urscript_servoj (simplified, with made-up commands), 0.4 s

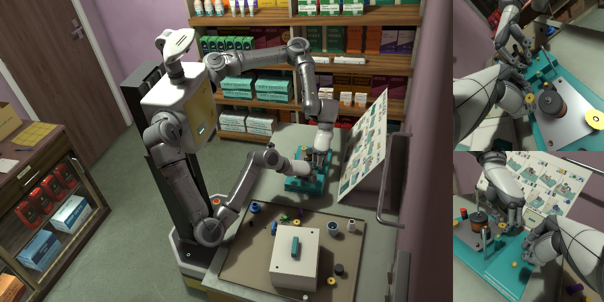R joints 30 32 -49 128 18 -79 63, 543 -35 63, 4 29 -95, 97 24 11, 6, tips 17 39 135, 26 61 136, 7 62 136, -11 43 71. L joints 73 53 -82 109 98 -42 -28, 578 76 49, 0 0 -100, 0 100 0, 19, tips 16 -36 134, 26 -71 135, 6 -71 135, -11 -43 68. Torso joints 667. Base. Camera 832 -1060 1168, -39 65 -65, 91 37 -18
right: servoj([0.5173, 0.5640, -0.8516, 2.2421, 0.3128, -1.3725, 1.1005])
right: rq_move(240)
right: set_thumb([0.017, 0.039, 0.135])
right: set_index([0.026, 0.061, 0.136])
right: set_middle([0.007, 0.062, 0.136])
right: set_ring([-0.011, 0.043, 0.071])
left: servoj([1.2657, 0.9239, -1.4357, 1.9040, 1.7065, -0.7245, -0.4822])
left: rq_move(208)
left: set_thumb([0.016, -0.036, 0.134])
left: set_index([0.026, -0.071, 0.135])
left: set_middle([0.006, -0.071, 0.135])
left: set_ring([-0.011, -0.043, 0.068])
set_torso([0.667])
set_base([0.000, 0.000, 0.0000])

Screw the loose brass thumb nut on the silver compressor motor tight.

right: servoj([0.5019, 0.5599, -0.8605, 2.2146, 0.3142, -1.3517, 1.0961])
right: rq_move(221)
right: set_thumb([0.017, 0.040, 0.134])
right: set_middle([0.007, 0.076, 0.143])
left: servoj([1.2736, 0.7075, -1.2789, 1.5395, 2.0804, -1.3227, -1.4239])
left: rq_move(246)
left: set_thumb([0.016, -0.044, 0.131])
left: set_index([0.025, -0.068, 0.135])
left: set_middle([0.006, -0.066, 0.133])
left: set_ring([-0.011, -0.044, 0.063])
set_torso([0.665])
set_base([0.000, 0.000, 0.0001])
